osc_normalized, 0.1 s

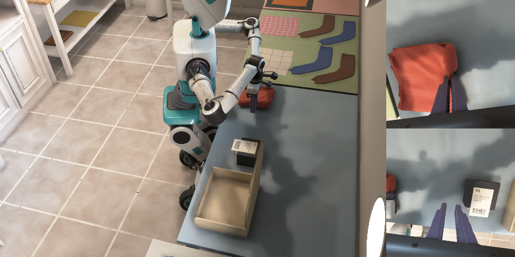R 300 -329 217, 0 0 -100, -34 -94 0, 20. L 345 -70 32, 8 24 -97, -30 -92 -25, 5. Base. Camera 64 -1725 1452, -3 72 -69, 100 -2 -7

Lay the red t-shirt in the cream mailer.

[0.000, 0.000, 0.000, 0.000, 0.000, 0.000, 0.69, 0.006, 0.005, 0.026, -0.011, 0.000, 0.000, 0.90, 0.000, 0.000, 0.000]
